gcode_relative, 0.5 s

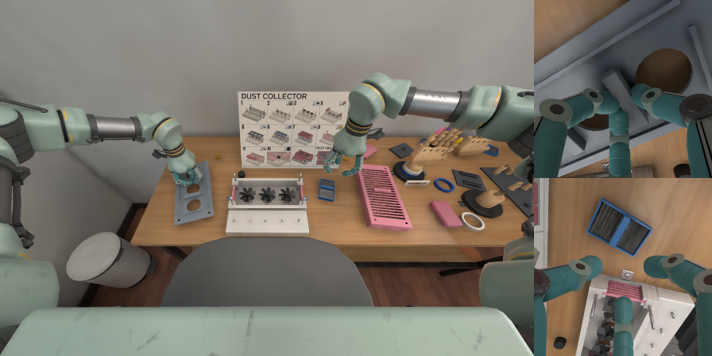R 488 -233 151, 0 0 -100, -97 26 0, 41, tips 0 -28 147, 25 15 147, -24 14 147. L 516 289 46, 1 0 -100, 96 28 1, 8, tips 0 16 147, 6 -8 143, -6 -8 144. Base. Head 0 52. Camera 102 0 591, 61 0 -79, 0 -100 0

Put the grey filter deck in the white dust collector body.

T1 G91 G1 X0.0 Y0.0 Z0.0 A0.0 B0.0 C0.0 S41.0
T2 G91 G1 X0.2 Y0.1 Z1.4 A0.0 B0.0 C0.0 S4.5
T2 M100 (index) -4.4 -1.9 -2.8
T2 M100 (middle) 3.9 -2.9 -1.8
